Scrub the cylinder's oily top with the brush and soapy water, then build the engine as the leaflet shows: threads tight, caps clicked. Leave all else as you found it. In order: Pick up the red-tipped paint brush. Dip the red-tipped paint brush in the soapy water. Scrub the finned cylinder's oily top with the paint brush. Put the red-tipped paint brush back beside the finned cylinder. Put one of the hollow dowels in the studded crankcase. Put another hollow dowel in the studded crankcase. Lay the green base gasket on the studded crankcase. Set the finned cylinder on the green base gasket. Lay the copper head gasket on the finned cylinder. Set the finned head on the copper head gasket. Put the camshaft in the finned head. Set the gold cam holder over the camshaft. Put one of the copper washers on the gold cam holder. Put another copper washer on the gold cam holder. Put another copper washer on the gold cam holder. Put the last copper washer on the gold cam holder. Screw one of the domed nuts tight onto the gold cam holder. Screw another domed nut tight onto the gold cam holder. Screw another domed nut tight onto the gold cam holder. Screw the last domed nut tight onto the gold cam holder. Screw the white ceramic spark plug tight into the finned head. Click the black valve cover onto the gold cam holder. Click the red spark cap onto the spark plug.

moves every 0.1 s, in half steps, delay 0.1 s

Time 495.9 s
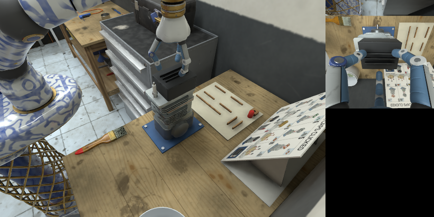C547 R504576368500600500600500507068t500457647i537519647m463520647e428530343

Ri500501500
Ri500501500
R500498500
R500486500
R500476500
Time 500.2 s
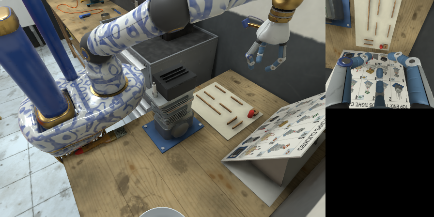C547 R581592382500600500597500526040t500473647i524514647m476514647e503536359

R524616481501466498500t500503500i498499500m503498500e522562483
R524614481500468500500t500502501i498499501m502499501e523564491
R524610483500470500500t500498501i501500501m499501501e520562497
R520602486501474498500t500518491i477487486m523487486e516556498
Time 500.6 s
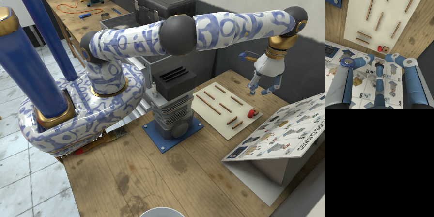C547 R586618377499600500587501549029t500477646i519511646m481511646e508550356

R513580488499480497500t500501501i500500501m500500501e511544498
R508556495499488497500t500507498i492495497m509495496e507532498
R505530498t500491505i511506507m488507507
Rm492505504
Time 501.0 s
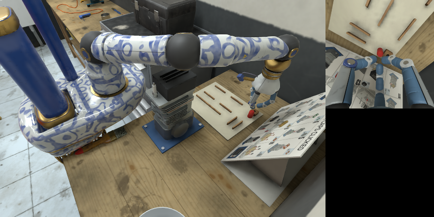C547 R589634375500600500580500560010t500485644i510506643m490506642e511560356

R500498500500500500500
Ri504502501
hold
R500502500
R500518500
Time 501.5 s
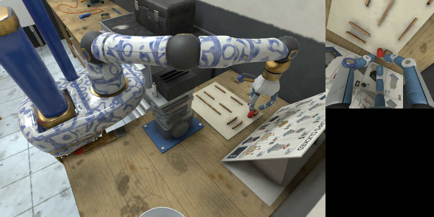C547 R589634375500600500580500560027t500478647i519511647m482511647e511561356

R499534502
R499538502
R500534500
R500528500
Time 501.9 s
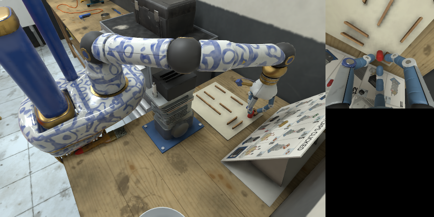C547 R589641376500600500580500560028t500478647i519511647m481511647e512565357

R500522500
R500512500
hold
hold
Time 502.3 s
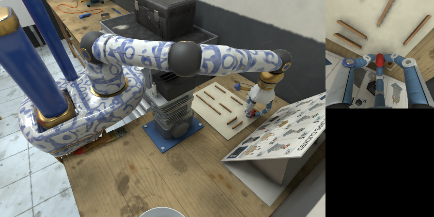C547 R589645376500600500580500560028t500478647i519511647m481511647e512566357

Rt500503500i498499500m503498500
Rt500506500i496498500m505497500
Ri496498500
Rt500506500i496498500m505497500
Ri496498500m505497500
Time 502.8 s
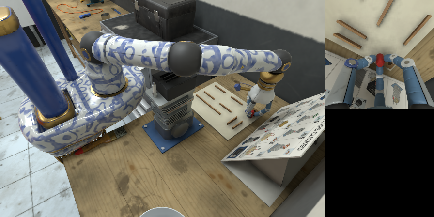C547 R589645375500600500580500560020t500483647i516509647m485509647e512566357

Rt500506497i492496496m508495496
Rt500512493i484491490m516491489
Rt500517490i478487485m522487484
Ri479488487
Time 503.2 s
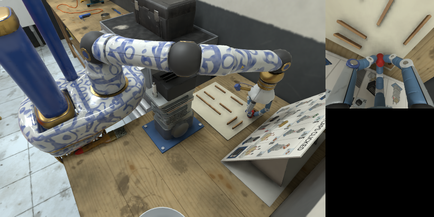C547 R589645375500600500580500560016t500485647i515509646m487508647e512566357

Ri480488487m520489486
Rm520489487
hold
hold
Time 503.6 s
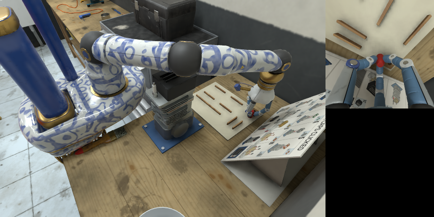C547 R589645375500600500580500560015t500485646i515508646m487507646e512566357

hold
R498500499e502474511
Re503452525
Re505452532
R501500498e505458536
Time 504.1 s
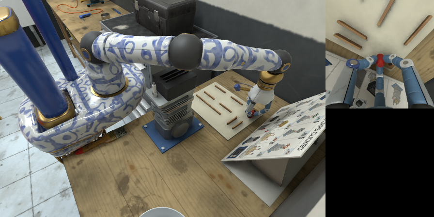C547 R589645376500600500580500560015t500485646i515508646m487507646e512561359

Re505464536
R499498497e505468536
R499500497e506472541
Re506476545
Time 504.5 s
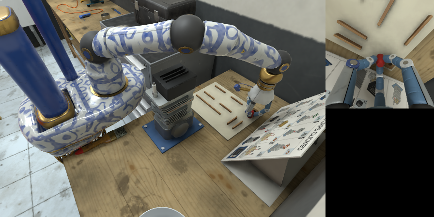C547 R589645376500600500580500560015t500485646i515508646m487507646e514553367

R501490498498500499500
R501478498
R495462496
R487446495
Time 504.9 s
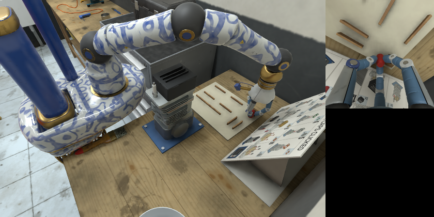C547 R589643375501600500580500561015t500485646i514508646m487507646e514548373

R473426487
R457406477500502500500
R443398470
R436398467501502503500
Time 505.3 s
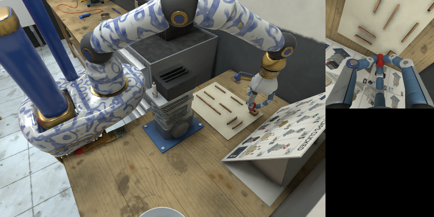C547 R584627372501600499580499560015t500485646i514508646m487507646e507535371

R427402466501502503500
R419408467
R410412468501502503500
R406418471
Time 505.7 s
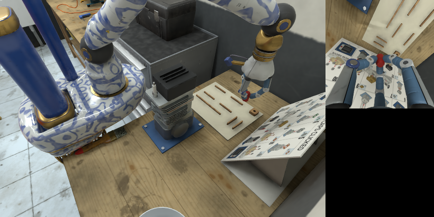C547 R568606365501600500581499559015t500485646i514508646m487507646e491516369

R401424473501502503500
R397430473
R393436478499502502500
R389440481
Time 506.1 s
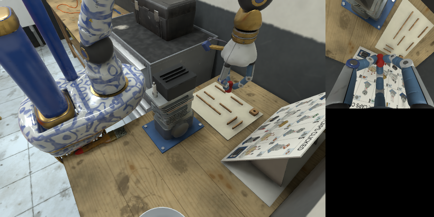C547 R546589359501600500582499558015t500485646i514508646m487507646e470501373

R386444484
R385448488501502503500
R381452491
R380456495
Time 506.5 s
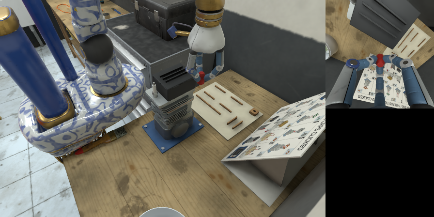C547 R522577356502600499582499557015t500485646i514508646m487507646e449493388

R383468498
R389482500501502503500
R413498503
R447516503e485506533
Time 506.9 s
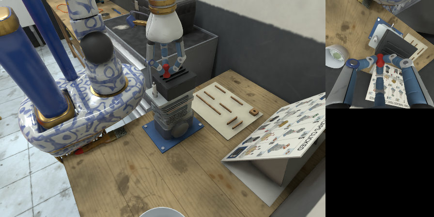C547 R496570355502600500583499556015t500485646i514508646m487507646e434492407

R476520501
R492510499
hold
hold
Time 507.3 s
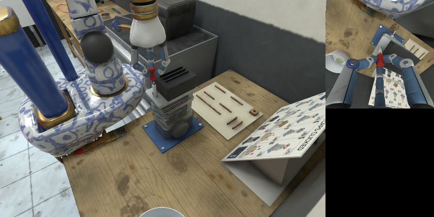C547 R489573356501600500583499556015t500485646i514508646m487507646e432493411

R502500501
R502508501
R502516501
R501516503
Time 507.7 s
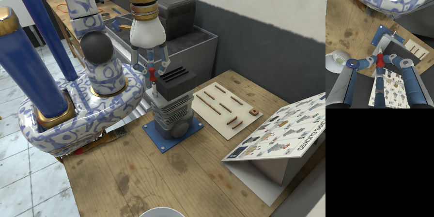C547 R489574356500600500583500556015t500485646i514508646m487507646e432493411

R501514503
R502514501
R500514500
R500514500
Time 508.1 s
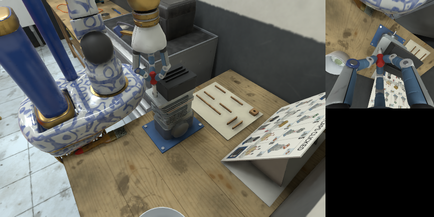C547 R489577356500600500583500556015t500485646i514508646m487507646e433493410

R500512500
R500514500
R500516500
hold
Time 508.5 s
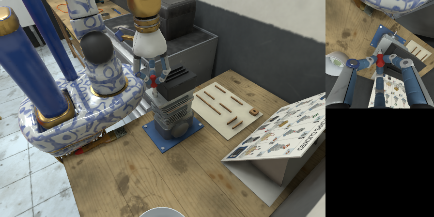C547 R489581356500600500583500556015t500485646i514508646m487507646e433493409

Ri479488487m520490488
hold
R500500500
Rt500518489i475486483m523487484
R500502500t500524485i469483476m530484477
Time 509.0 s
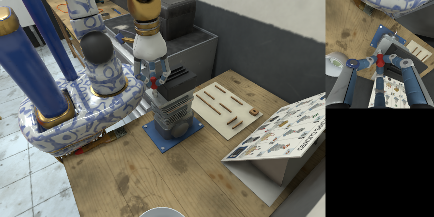C547 R489582356500600500583500556015t500485646i514508646m487508646e433492409

R498506499i469482475m531483476
R498508499
R500510500
R500512500
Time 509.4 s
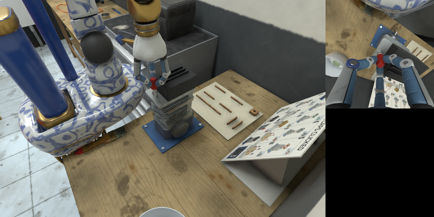C547 R489582356501600500583500556014t500486645i514509646m487508646e434492408

R500514500
R500514500
hold
hold
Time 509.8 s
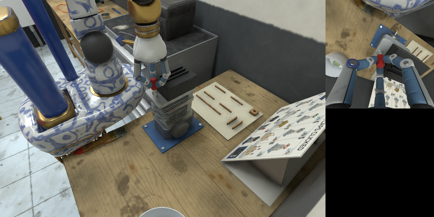C547 R489583356501600500583500556014t500487645i514509645m488508646e434492408

R500506500
R500500500
R500498500
R500498500
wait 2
Rt500512494i483490490m517490490
